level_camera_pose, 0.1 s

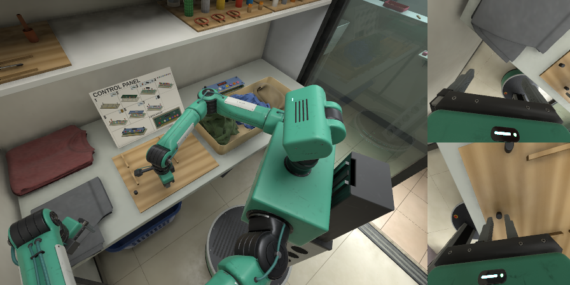R -160 850 433, 0 100 0, -55 0 84, 26. L -380 732 139, -1 100 0, 41 0 91, 110. Base. Camera 1752, 5 78 62, 100 -6 0
R460713358500600500445500584026 L405683285499600500541500591110 B500500500

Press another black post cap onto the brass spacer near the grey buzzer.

hold
